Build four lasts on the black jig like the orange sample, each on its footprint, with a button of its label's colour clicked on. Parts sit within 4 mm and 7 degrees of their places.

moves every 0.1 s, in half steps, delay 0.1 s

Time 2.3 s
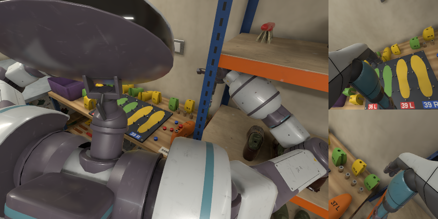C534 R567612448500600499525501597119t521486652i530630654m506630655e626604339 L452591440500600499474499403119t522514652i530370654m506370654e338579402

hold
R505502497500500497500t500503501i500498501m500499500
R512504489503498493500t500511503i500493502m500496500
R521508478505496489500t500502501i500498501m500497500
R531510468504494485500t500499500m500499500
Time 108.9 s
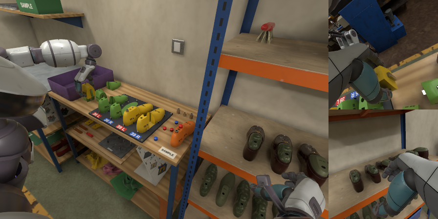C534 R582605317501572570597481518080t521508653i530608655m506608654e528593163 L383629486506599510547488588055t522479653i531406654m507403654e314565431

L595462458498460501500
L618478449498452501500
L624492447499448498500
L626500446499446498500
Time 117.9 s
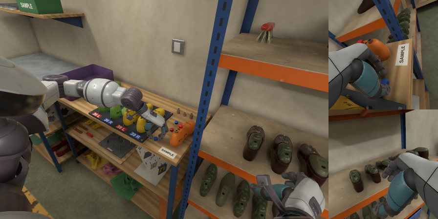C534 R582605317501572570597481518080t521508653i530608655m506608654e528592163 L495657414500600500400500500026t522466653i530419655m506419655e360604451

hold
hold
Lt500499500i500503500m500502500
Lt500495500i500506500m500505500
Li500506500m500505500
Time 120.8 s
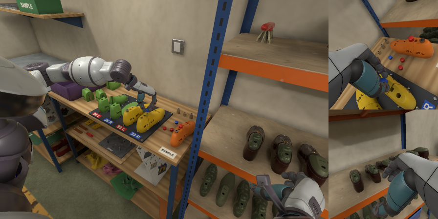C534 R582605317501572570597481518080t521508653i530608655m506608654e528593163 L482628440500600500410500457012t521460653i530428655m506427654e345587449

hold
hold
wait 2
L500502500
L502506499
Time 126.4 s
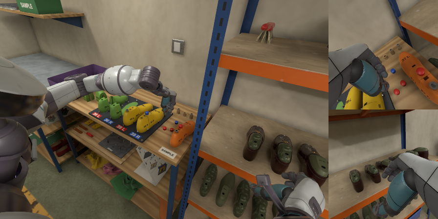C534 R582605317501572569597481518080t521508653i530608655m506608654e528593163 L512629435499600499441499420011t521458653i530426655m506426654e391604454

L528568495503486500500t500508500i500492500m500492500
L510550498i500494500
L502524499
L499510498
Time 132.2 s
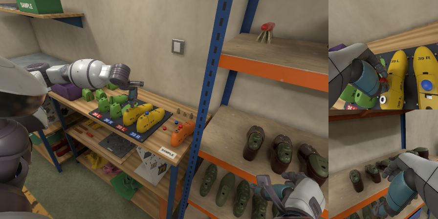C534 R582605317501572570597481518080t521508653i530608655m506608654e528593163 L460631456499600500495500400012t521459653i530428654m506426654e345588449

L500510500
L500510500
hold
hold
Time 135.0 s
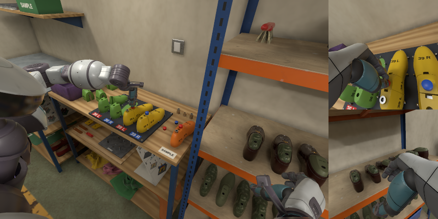C534 R582605316501572570597481518080t521508653i530608655m506608654e528592163 L459631456499600501495501400000t522451653i530435655m505436653e345589449

Lt503466484i498523489m501511496
hold
Li495520491
L501522504t505471486i495520490m501505498
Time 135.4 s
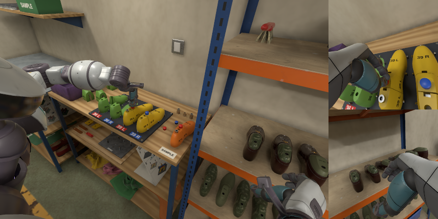C534 R582605316501572570597481518080t521508653i530608655m506608654e528593163 L460632455499600500495500400000t521446651i533437654m506442651e345589449

L500504507
L497484510t505472487
L492472513499502498500t503480492i497515493m501500500
L482468513500504497500t501495498i497505497m500496501
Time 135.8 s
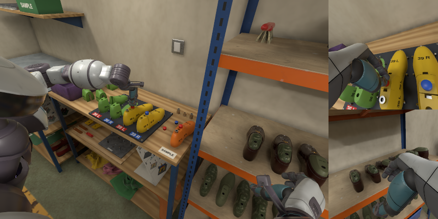C534 R582606317501572569597481518080t521508653i530608655m506608654e528593163 L459630457499600500495500400000t521445651i532437654m506441652e345589449

L459478521500508497500t500508501i498494500m500489502
L441490534500510497500t500506502i498497501m499493503
L426498544499512496500t501508502i499495501m500492503
L424500545498514494500m500497501e392412436
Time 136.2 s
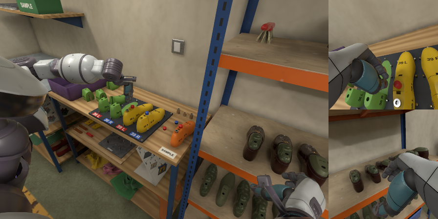C534 R582605317501572570597481518080t521508653i530608655m506608654e528592163 L451627462500600500489500401000t521451653i530432655m506432654e334580445

L423498547498514494500t500506500i500494499m500494499
L424498545500514493500t500501500i500500499m500499500
L423500547500514493500t500503500i500498500m500497500
L424500548498514494500i500498500
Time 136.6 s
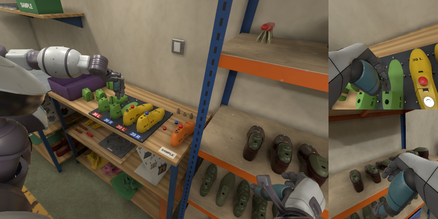C534 R582605317501572570597481518080t521508653i530608655m506608654e528592163 L436627471504600499479500402008t521456653i530428654m506428655e314564432

L424498548498514494500t500506500i500494500m500495500
L424500548498514494500t500501500i500499500m500499500e447456435
L423500547498514494500t500503500i500497500m500497500e454464437
L424500548499514496500e461470444
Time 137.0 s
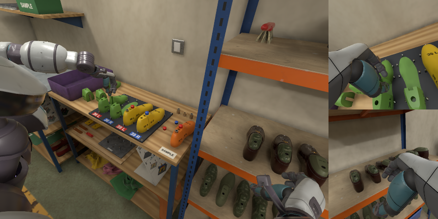C534 R582605317501572570597481518080t521508653i530608655m506608654e528592163 L420627481507600497469499405015t521460653i530425654m506424655e302552418

L426500547499514496500t500505500i500495500m500495500e468472451
L426498547498514494500t500501500i500499500m500499500e472478456
L426498547498514494500t500504500i500496500m500497500e475484461
L424500548499514496500t500502500i500499500m500499500e481492469
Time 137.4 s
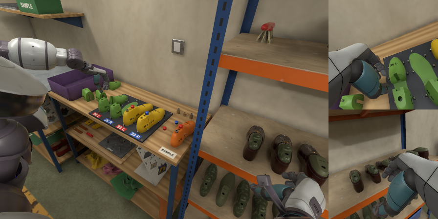C534 R582605317501572570597481518080t521508653i530608655m506608654e528592163 L405627490511599494460499409021t521463653i530421654m506421654e295546407

L426502547498514497500t500505500i500495500m500495500e481504477
L423502547497514495500t500501500i500499500m500498500
L426500547497514495500t500504500i500496500m500496500
L424500545498514497500t500502500i500499500m500499500
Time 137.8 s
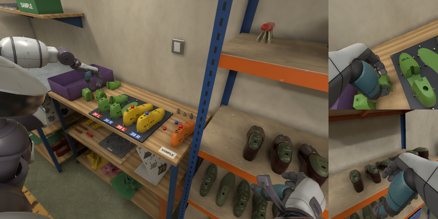C534 R582605317501572570597481518080t521508653i530608655m506608654e528592163 L390627500513599491450499413029t521467653i530418654m506417654e291546402

L426500547498514497500t500505500i500495500m500496500
L426504547498514497500t501501500i500499500m500499500
L429512545498514497500t501504500i500496500m500496500
L437524539498512497500t500506500i500494500m500493500
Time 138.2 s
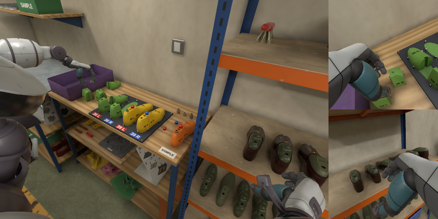C534 R582605317501572570597481518080t521508653i530608655m506608654e528592163 L375627509515598488442499419036t521470653i530414654m506414655e289554401

L460534526t500510500i500491500m500490500
L482536513500502500500t500511500i500490500m500490500
L497524502t500510500i500490500m500491500
hold
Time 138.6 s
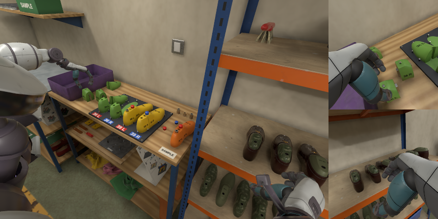C534 R582605317501572570597481518080t521508653i530608655m506608654e528592163 L368633514516598487438499421058t521481653i530403654m506402655e289560403

hold
hold
L498518501
L498536501
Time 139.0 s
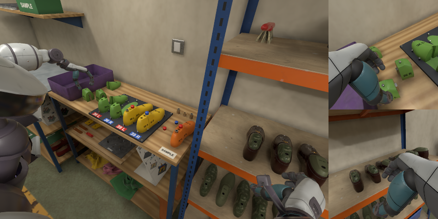C534 R582605317501572570597481518080t521508653i530608655m506608654e528592163 L368634514516598487439500421067t521485653i530398654m506398655e289560403

L500560500
L500572500t500499500i500501500m500501500
L499572498
L499558498i500502500
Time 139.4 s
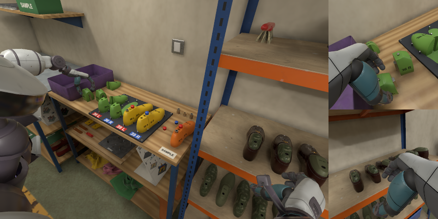C534 R582605317501572570597481518080t521508653i530608655m506608654e528592163 L368648514516598487439499421066t521485653i530399654m506399655e290563406

L500538500
L500522500
hold
hold
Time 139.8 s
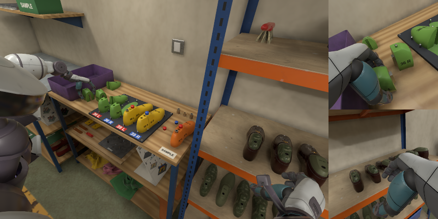C534 R582605317501572570597481518080t521508653i530608655m506608654e528592163 L368653514516598487439499421065t521485653i530400654m506399655e290564407

hold
Lt500497500i500503500m500504500
Lt500495500i500505500m500505500
Li500505500m500505500
Lt500496500i500500501m500505500
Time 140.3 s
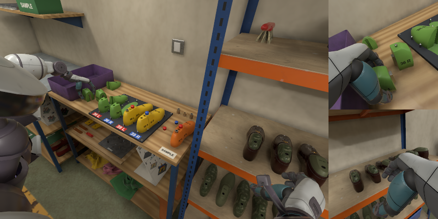C534 R582605317501572570597481518080t521508653i530608655m506608654e528592163 L367653514516598487439499421059t521482653i530403654m506403655e290564407

Lt500501500i500499500m500505500
Lt501491499i500507499m500503499
Lt502469494i499520496m500509497
Lt505450484i499531492m501515495
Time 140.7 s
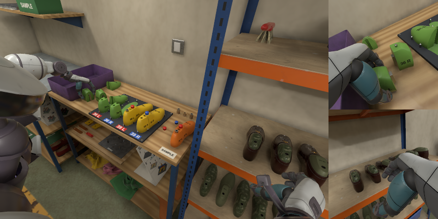C534 R582605317501572570597481518080t521508653i530608655m506608654e528592163 L367653514516598487439499421057t521482653i530404654m506406655e290564407

Lt506446481i499534491m501518495
Lt506445480i500537489m501520494
hold
hold
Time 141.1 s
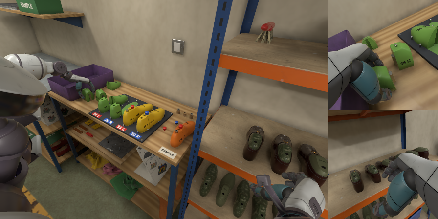C534 R582605317501572570597481518080t521508653i530608655m506608654e528592163 L367653514516598487439500421053t521478653i530405654m506406654e290564407

hold
L500478500e497500495
L502452499e494494492
L503416498501496502500e491480484
L510394493500490500500e491460477
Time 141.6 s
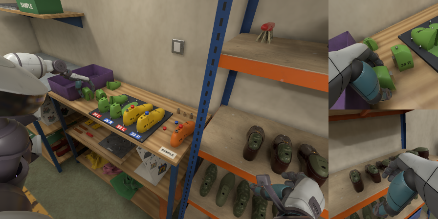C534 R582605317501572569597481518080t521508653i530608655m506608654e528592163 L367649514516598487439499421053t521478653i530405654m506406654e290564406

L525394483500474500500e494438475
L540410474500460500500
L548438471500454500500
L549462473500454500500
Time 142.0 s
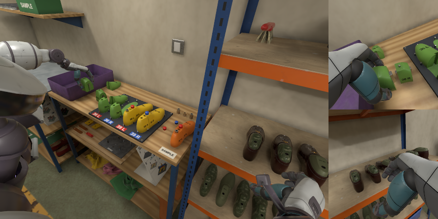C534 R582605317501572570597481518080t521508653i530608655m506608654e528592163 L373628510518598491456499410053t521478653i530405654m506406654e289547399

L548478474499454498500e528418495
L547488472500454497500e520454501
L547494472502452499500e513484508
L548496471502450499500e514500520
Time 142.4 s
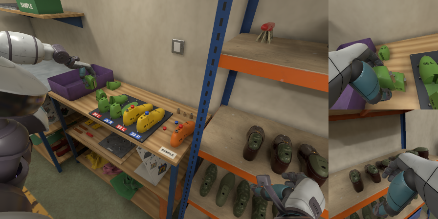C534 R582606317501572569597481518080t521508653i530608655m506608654e528593163 L381624506520598496483499401053t521478653i530405654m506406654e293536399

L556500468500444500500e520508535
L564500465500438500500e529520553
L567500463500436500500e537532567
L567500463500434500500e546546580
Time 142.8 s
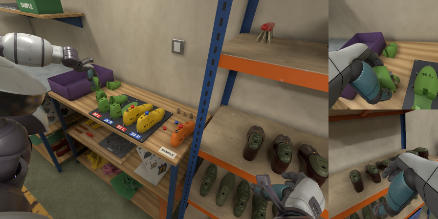C534 R582605317501572569597481518080t521508653i530608655m506608654e528593163 L392624500520598504522500402053t521478653i530405654m506406654e297537405

L564500463500434500500e560562592
L564502463498436501500e570582600
L564502465498438501500
L559508469498444501500
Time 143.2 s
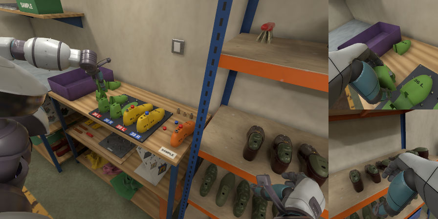C534 R582605317501572569597481518080t521508653i530608655m506608654e528593163 L405623492516598514563501422053t521478653i531405654m506406654e308549422

L543516477498460501500
L524522486497476502500
L509516491
L502506496497496500500
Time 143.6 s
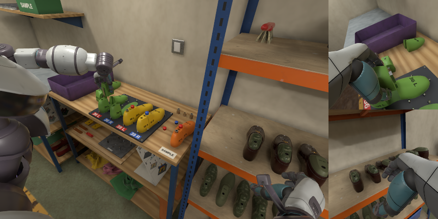C534 R582606317501572569597481518080t521508653i530608655m506608654e528593163 L414626488511598518583501444053t521478653i531405654m506406654e320565436

hold
hold
hold
hold
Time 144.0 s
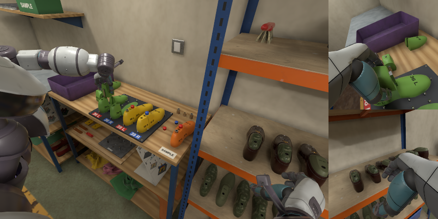C534 R582605317501572570597481518080t521508653i530608655m506608654e528593163 L414627487511598517584500446053t521478653i531405654m506406654e321566436

L500500500
L500504500500498500500
L498508501
L498510501499498498500
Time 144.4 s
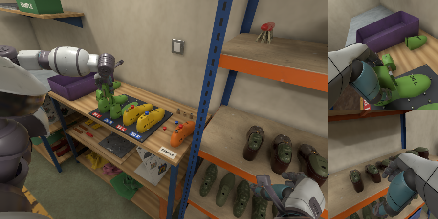C534 R582605317501572570597481518080t521508653i530608655m506608654e528593163 L414628488511598517584500446053t521478653i531405654m506406654e321566436

L498510501499498498500
L500510500
L499510498
L499510498
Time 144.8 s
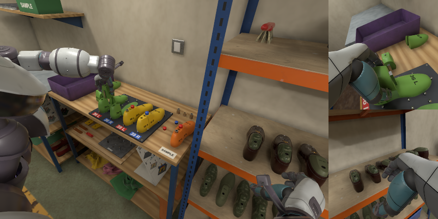C534 R582605317501572570597481518080t521508653i530608655m506608654e528593163 L414630488511598517585499447053t521478653i531405654m506406654e321566437

L499510498
L500510497
L500510497
L500508500
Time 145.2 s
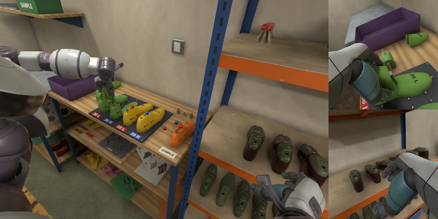C534 R582605317501572570597481518080t521508653i530608655m506608654e528593163 L414632487511598517585499447053t521478653i531405654m506406654e321566437

L500506500
hold
hold
hold
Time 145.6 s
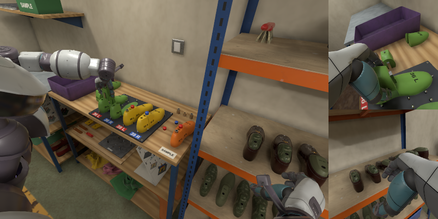C534 R582605317501572570597481518080t521508653i530608655m506608654e528593163 L414634487511598517585499447053t521478653i531405654m506406654e321566437

L500512500
L500526500
L500538500
L500538500
L500538500
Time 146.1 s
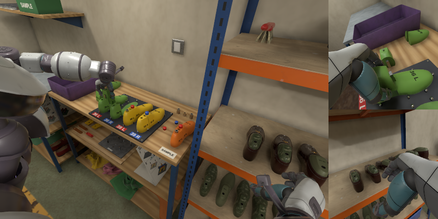C534 R582605317501572570597481518080t521508653i530608655m506608654e528593163 L414638487511598517585499447053t521478653i531405654m506406654e322567437

L502536499
L502536499t507446480
L499534498
L499526498
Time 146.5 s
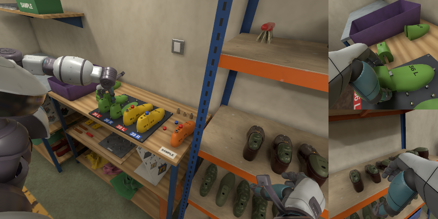C534 R582605317501572570597481518080t521508653i530608655m506608654e528593163 L414646487511598517585499447053t521478653i531405654m506406654e323569438

L500518500
L500508500
hold
L500500500500502500500
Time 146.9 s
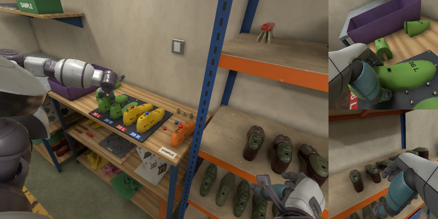C534 R582605317501572570597481518080t521508653i530608655m506608654e528593163 L414650487511598517585499447053t521479653i531405654m506406654e323570438

hold
L500500500500500500500
L500502500t505458488i499528494m500516496
Lt502485498i500510499m500505499
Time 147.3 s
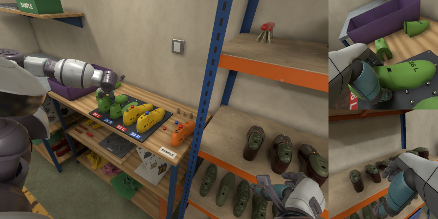C534 R582605317501572570597481518080t521508653i530608655m506608654e528593163 L414650487511598517585499447053t521479653i531405654m506406654e323570438

L498504501t499500500i500499500m500499500
Lt499500500
Lt500499500i500499500m500499500
L500502500t500499500i500499500m500499500
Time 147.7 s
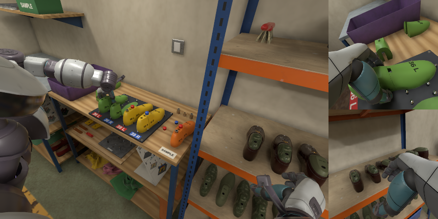C534 R582605317501572570597481518080t521508653i530608655m506608654e528593163 L414650487511598517585500447058t521482653i531403654m506404655e323570438

L500496500t500501500i500497500m500497500
L500476500t500505499i500493500m500493500
L500452503m500495500
L497424517500500503500t500502500i499497500
L495414538500500507500t500501500i499498500m500498500
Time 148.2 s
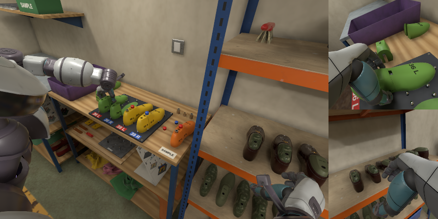C534 R582605317501572570597481518080t521508653i530608655m506608654e528593163 L414646488511598517585499447067t521486653i531397655m506398655e323568438

L489438578503500515500i499500500m500499500
L486476612502500520500t500502500i500499500m500499500
L484500634503500525500m500499500
L483504639503500525500
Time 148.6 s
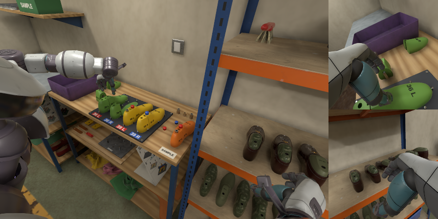C534 R582605316501572570597481518080t521508653i530608655m506608654e528593163 L412633501503598518584507447070t521487653i530396655m506397654e326572440

L481504637504500527500t500502500i500499500m500497500
L482502635506498525500m500498500e572570530
L482504635507498527500t500504500i500497500m500497500e578562528
L482502635508498526500t500501500i500499500m500499500e584554526
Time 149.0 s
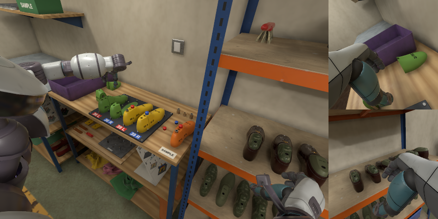C534 R582605317501572569597481518080t521508653i530608655m506608654e528592163 L407634533484597518582523447074t521489653i530395655m506395654e343590448

L483506626507498524500t500504500i500497500m500497500e588548524
L486504612508498521500t500501500i500499500m500499500
L490504583507500517500t500503500i500497500m500497500
L492502555506500513500
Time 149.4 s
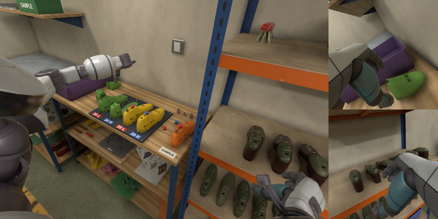C534 R582605317501572569597481518080t521508653i530608655m506608654e528593163 L403634557469593519578537449079t521492653i530392655m506392654e360598452

L495500528
hold
hold
hold
